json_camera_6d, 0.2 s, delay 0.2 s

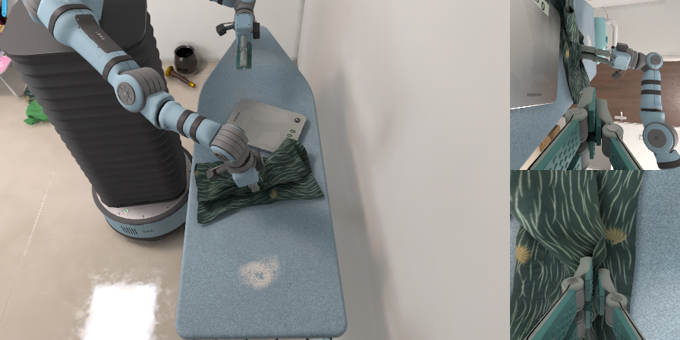R -2 38 963, 21 40 89, 23 86 -45, 3. L -32 -309 1072, 0 93 -38, -4 -38 -92, 0. Camera 1735, 1 -57 -82
{"right": {"position": [-0.002, 0.038, 0.963], "rotation": [0.949, -0.303, -0.092, 0.233, 0.864, -0.445], "gripper": 0.003}, "left": {"position": [-0.032, -0.309, 1.072], "rotation": [0.999, -0.010, -0.037, -0.038, -0.378, -0.925], "gripper": 0.000}}

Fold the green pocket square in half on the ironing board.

{"right": {"position": [-0.002, 0.038, 0.963], "rotation": [0.948, -0.304, -0.092, 0.234, 0.864, -0.445], "gripper": 0.000}, "left": {"position": [-0.033, -0.309, 1.072], "rotation": [0.999, -0.010, -0.037, -0.038, -0.378, -0.925], "gripper": 0.000}}
